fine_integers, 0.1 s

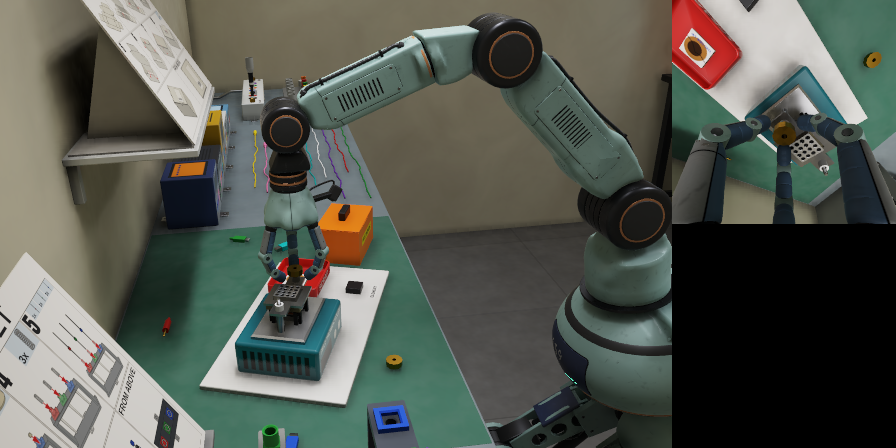R 543 17 941, 0 0 -100, 0 100 0, 36, tips 0 -26 147, 23 13 147, -23 13 147. Base. Camera 558 987 1469, -8 -90 -42, -99 11 -4
54334,1699,94148,-49,31382,-49,3628,0,-2611,14656,2251,1267,14662,-2299,1316,14652,0,0,0

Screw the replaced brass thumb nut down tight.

54338,1707,94176,-7384,30481,-111,3659,0,-2620,14655,2230,1236,14682,-2306,1328,14647,13,4,-1
